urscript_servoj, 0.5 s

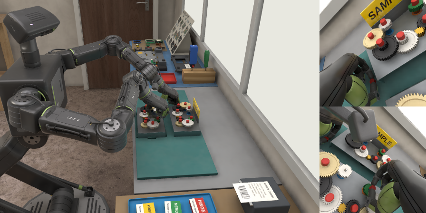R joints 83 25 -76 106 51 -94 74, 512 -44 63, 0 0 -100, 100 0 0, 2, tips 18 34 106, 19 57 108, 6 45 63, -10 43 56, -22 42 51. L joints 99 33 -107 92 62 -61 70, 591 131 9, 0 0 -100, -100 0 0, 1, tips 18 -34 106, 19 -57 108, 7 -43 65, -9 -41 58, -21 -41 53. Torso joints 291. Base. Camera 401 -1081 715, 10 87 -49, 99 -10 2
servoj([1.4485, 0.4404, -1.3239, 1.8445, 0.8832, -1.6333, 1.2969]) # right
rq_move(250) # right
set_thumb([0.018, 0.034, 0.106]) # right
set_index([0.019, 0.057, 0.108]) # right
set_middle([0.006, 0.045, 0.063]) # right
set_ring([-0.010, 0.043, 0.056]) # right
set_little([-0.022, 0.042, 0.051]) # right
servoj([1.7250, 0.5758, -1.8650, 1.6109, 1.0766, -1.0676, 1.2296]) # left
rq_move(251) # left
set_thumb([0.018, -0.034, 0.106]) # left
set_index([0.019, -0.057, 0.108]) # left
set_middle([0.007, -0.043, 0.065]) # left
set_ring([-0.009, -0.041, 0.058]) # left
set_little([-0.021, -0.041, 0.053]) # left
set_torso([0.291])
set_base([0.000, 0.000, 0.0000])

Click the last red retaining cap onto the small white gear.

servoj([1.4411, 0.4361, -1.3275, 1.8459, 0.8755, -1.6331, 1.3015]) # right
rq_move(255) # right
set_thumb([0.019, 0.039, 0.104]) # right
set_index([0.020, 0.052, 0.105]) # right
set_ring([-0.011, 0.042, 0.056]) # right
rq_move(255) # left
set_thumb([0.018, -0.039, 0.104]) # left
set_index([0.020, -0.051, 0.106]) # left
set_middle([0.006, -0.045, 0.063]) # left
set_ring([-0.010, -0.042, 0.057]) # left
set_little([-0.021, -0.041, 0.051]) # left
set_base([0.000, 0.000, -0.0001])
